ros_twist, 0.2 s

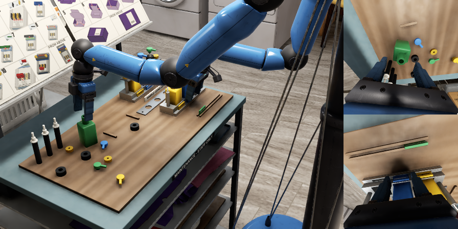R 477 -29 59, 25 3 -97, -10 99 0, 53. L 627 409 143, 4 14 -99, -96 28 0, 70. Base. Camera -419 1220 941, 53 -66 -54, -79 -61 -3

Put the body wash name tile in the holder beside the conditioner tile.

right_twist: {linear: {x: -0.161, y: 0.064, z: 0.064}, angular: {x: 0.00, y: 0.00, z: 0.00}}
right_gripper: {position: 0.053}
left_twist: {linear: {x: 0.000, y: 0.000, z: 0.000}, angular: {x: 0.00, y: 0.00, z: 0.00}}
left_gripper: {position: 0.071}
cmd_vel: {linear: {x: 0.000, y: 0.000}, angular: {z: 0.00}}
